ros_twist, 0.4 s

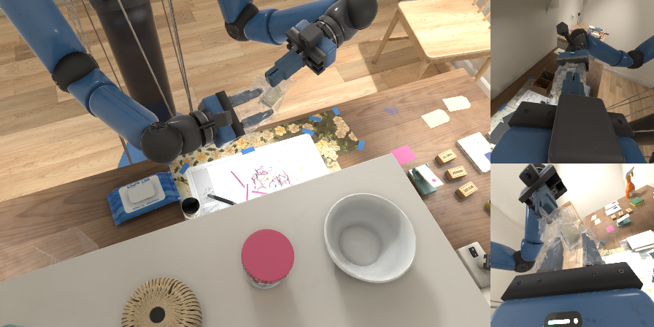R 468 210 418, -22 96 -16, 91 15 -39, 38. L 458 236 479, 30 -92 -24, -95 -31 0, 2. Camera 890 5 1016, -44 18 -88, 34 94 2

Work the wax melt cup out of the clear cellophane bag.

right_twist: {linear: {x: -0.007, y: 0.034, z: 0.002}, angular: {x: 0.16, y: -0.04, z: 0.17}}
right_gripper: {position: 0.038}
left_twist: {linear: {x: 0.000, y: 0.000, z: 0.000}, angular: {x: 0.00, y: 0.00, z: 0.00}}
left_gripper: {position: 0.000}
